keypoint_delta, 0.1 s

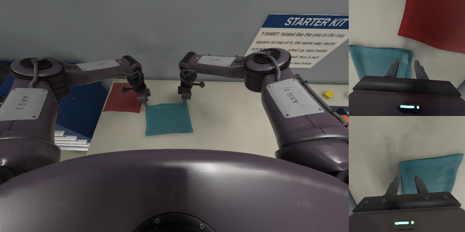R 61 635 437, -5 100 -5, 9 -4 -99, 42. L -182 646 422, 6 100 -4, -10 5 99, 42. Base. Head 0 63. Camera 715, 0 89 45, 100 0 0

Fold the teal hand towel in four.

R504490496501501500501501500 L501490498 B500500500 E500500
